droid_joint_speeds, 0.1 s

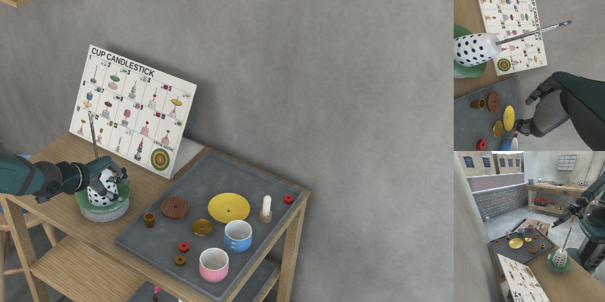R joints -26 -8 139 -11 -38, 483 196 209, 57 -14 -81, 54 81 24, 20, tips 15 21 124, 16 70 125, 6 43 73. Torso joints 501. Base. Camera 332 -766 1121, 31 70 -64, 92 -38 3

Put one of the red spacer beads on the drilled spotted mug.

[0.27, 0.33, -0.23, 0.13, 0.82, 0.76, 0.000, 0.000, 0.000, 0.001, 0.011, -0.001, 0.000, 0.000, 0.000, 0.000, 0.000, 0.000, 0.00]
